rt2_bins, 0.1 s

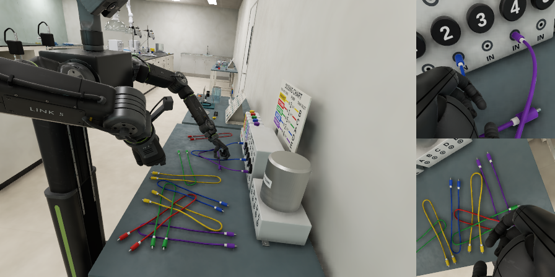R 328 -253 364, -24 92 -32, 43 -19 -88, 11, tips 14 23 91, 15 56 92, 5 37 62, -8 34 55, -18 33 50. L 536 294 34, 0 -42 -91, -100 0 0, 10, tips 15 -23 90, 14 -55 92, 6 -36 62, -8 -34 56, -18 -33 50. Base. Camera 470 -755 628, -1 91 -41, 99 6 9

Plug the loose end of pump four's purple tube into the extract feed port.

0 128 128 128 128 128 128 221 128 128 128 128 128 128 128 128 128 128 128 128 128 128 128 128 126 125 133 129 132 223 128 128 128 128 128 128 128 128 128 128 128 128 128 128 128 128 128 128
